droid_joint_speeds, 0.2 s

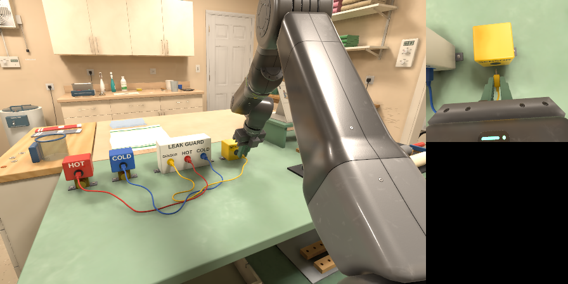R joints 3 55 60 12 41 -25, 775 -72 924, 41 11 -90, 25 -97 -1, 13. Torso joints 471. Camera -8 189 1260, 93 -17 -33, -18 -98 0

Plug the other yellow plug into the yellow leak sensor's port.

[0.00, 0.02, -0.04, -0.01, 0.02, 0.01, 1.00, 0.000]
